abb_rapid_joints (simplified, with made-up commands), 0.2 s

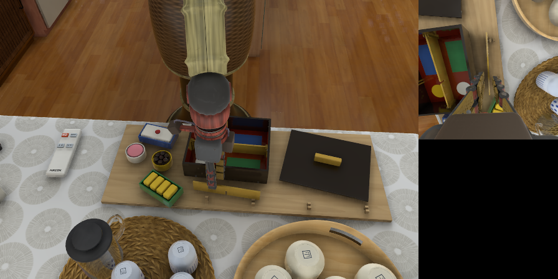R joints 9 45 27 71 0 37 -75, 691 -99 77, 0 0 -100, 92 -40 0, 20. Torso joints 264. Camera 1172 -175 792, -64 9 -76, 19 98 -4
MoveAbsJ [8.6,44.8,27.1,71.3,0.1,36.8,-75.0], v10, fine, tool0;
g_MoveTo 20.0;
Set_torso [264.4];

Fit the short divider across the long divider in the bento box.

MoveAbsJ [8.5,46.6,27.7,70.4,-0.5,34.6,-74.4], v150, fine, tool0;
g_MoveTo 0.0;
